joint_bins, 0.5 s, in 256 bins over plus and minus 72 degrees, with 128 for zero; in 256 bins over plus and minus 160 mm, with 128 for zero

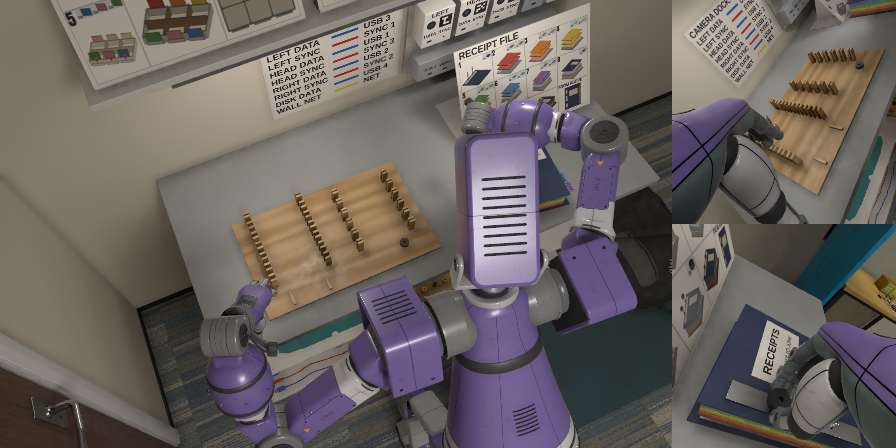R joints 131 42 -114 93 -100 105 -27, 522 -302 88, 0 0 -100, -25 -97 0, 13, tips 13 32 124, 24 61 125, 6 59 123, -10 41 59. L joints 6 55 85 126 108 -116 -14, 240 421 255, 0 0 -100, -86 50 0, 96, tips 15 12 123, 21 -106 124, 4 -106 125, -13 -107 122. Torso joints 355. Base. Camera -198 367 1432, 45 -12 -89, -32 -95 -4

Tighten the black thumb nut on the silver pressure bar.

121 116 128 75 181 136 191 1 128 125 130 128 130 129 128 129 128 128 129 126 128 128 128 128 128 128 128 255 128 128 128 128 128 128 128 128 128 128 128 128 129 128 128 128
